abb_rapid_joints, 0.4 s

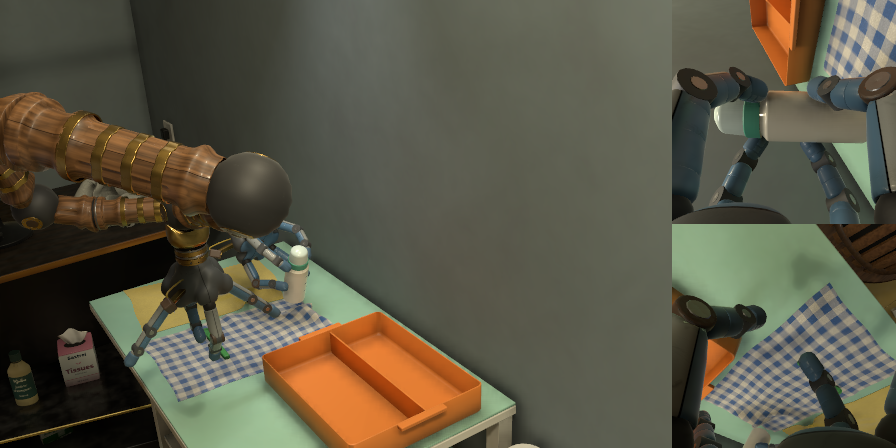R joints 52 80 -127 134 55 -73 2, 410 -181 128, 0 0 -100, 2 100 0, 54, tips 0 -37 179, 146 0 157, 0 37 178, -146 0 157. L joints 59 29 -87 87 94 -49 -32, 688 -13 132, 27 -90 -34, -71 5 -70, 64, tips 0 44 179, 38 4 177, -2 -40 178, -44 -4 178. Torso joints 485. Base. Camera 32 -1411 900, 44 80 -40, 86 -51 -7
T_ROB_R: MoveAbsJ [52.4,79.8,-126.7,133.8,55.4,-72.7,1.8], vmax, fine, tool0;
T_ROB_R: g_MoveTo 54.4;
T_ROB_R: Set_thumb [0.0,-37.0,178.8];
T_ROB_R: Set_index [146.1,0.2,157.5];
T_ROB_R: Set_middle [-0.3,37.0,178.5];
T_ROB_R: Set_ring [-146.2,0.1,157.4];
T_ROB_L: MoveAbsJ [58.6,29.4,-86.5,86.8,93.8,-49.2,-31.9], vmax, fine, tool0;
T_ROB_L: g_MoveTo 63.9;
T_ROB_L: Set_thumb [0.0,43.8,179.1];
T_ROB_L: Set_index [38.3,3.6,176.8];
T_ROB_L: Set_middle [-2.1,-39.7,177.7];
T_ROB_L: Set_ring [-44.1,-4.4,178.4];
Set_torso [484.8];
Set_base [0.0,0.0,0.0];

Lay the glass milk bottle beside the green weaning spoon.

T_ROB_R: Set_index [145.9,0.2,157.6];
T_ROB_R: Set_middle [-0.3,37.2,178.4];
T_ROB_R: Set_ring [-145.5,0.0,157.6];
T_ROB_L: MoveAbsJ [56.4,42.6,-98.8,105.9,62.5,-59.5,7.2], vmax, fine, tool0;
T_ROB_L: g_MoveTo 49.3;
T_ROB_L: Set_thumb [0.0,33.0,175.9];
T_ROB_L: Set_index [28.1,0.4,172.9];
T_ROB_L: Set_middle [0.2,-27.2,173.2];
T_ROB_L: Set_ring [-28.3,-0.3,172.9];
Set_base [0.0,-0.1,0.0];
